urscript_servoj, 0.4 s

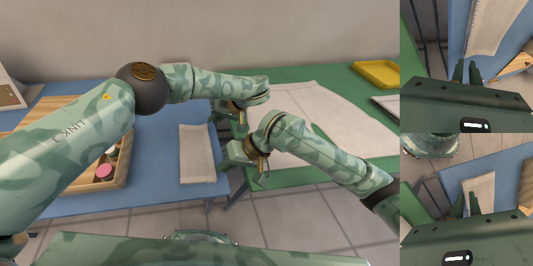R joints 51 37 -56 131 104 -105 -80, 345 -55 63, -9 47 -88, -15 86 48, 14. L joints 100 -17 -113 53 -137 117 38, 548 -21 61, 20 49 -85, -15 87 46, 14. Torso joints 261. Base. Head 4 54. Camera 172 5 486, 59 4 -81, 7 -100 0
servoj([0.8900, 0.6431, -0.9687, 2.2806, 1.8154, -1.8254, -1.3923]) # right
rq_move(222) # right
servoj([1.7505, -0.3019, -1.9768, 0.9285, -2.3840, 2.0337, 0.6598]) # left
rq_move(223) # left
set_torso([0.261])
set_base([0.000, 0.000, 0.0000])
set_head([0.0691, 0.9413])

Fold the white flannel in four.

servoj([0.9407, 0.6373, -1.0092, 2.2940, 1.8164, -1.8468, -1.2153]) # right
servoj([1.7627, -0.1296, -1.8753, 1.1579, -2.4030, 2.0491, 0.8131]) # left
rq_move(216) # left
set_head([0.0671, 0.9409])
